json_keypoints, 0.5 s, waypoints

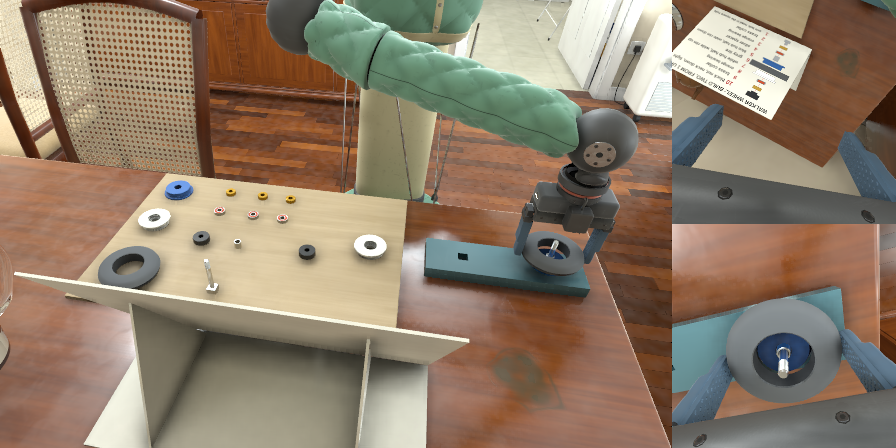R 832 205 61, 0 0 -100, 10 99 0, 100. L 934 77 512, 30 -33 -90, 5 94 -33, 110. Camera 1414 -126 578, -77 -4 -64, -7 100 1
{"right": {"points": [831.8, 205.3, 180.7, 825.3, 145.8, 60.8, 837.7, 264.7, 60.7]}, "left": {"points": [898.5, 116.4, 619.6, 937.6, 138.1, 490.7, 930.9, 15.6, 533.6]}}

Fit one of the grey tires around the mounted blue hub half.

{"right": {"points": [832.1, 205.0, 169.2, 825.9, 148.8, 49.2, 837.7, 261.2, 49.2]}, "left": {"points": [898.8, 115.8, 619.5, 937.8, 137.6, 490.6, 931.1, 15.0, 533.4]}}
